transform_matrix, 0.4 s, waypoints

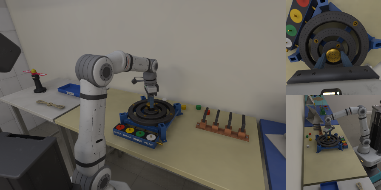R 493 -167 111, -1 0 -100, 94 35 -1, 48. Base. Camera -313 -282 560, 88 17 -43, 17 -98 -4
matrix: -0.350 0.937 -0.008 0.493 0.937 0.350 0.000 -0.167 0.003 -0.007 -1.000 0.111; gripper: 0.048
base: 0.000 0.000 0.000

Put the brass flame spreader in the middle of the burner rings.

matrix: -0.350 0.937 -0.006 0.494 0.937 0.350 -0.003 -0.170 -0.001 -0.007 -1.000 0.107; gripper: 0.035
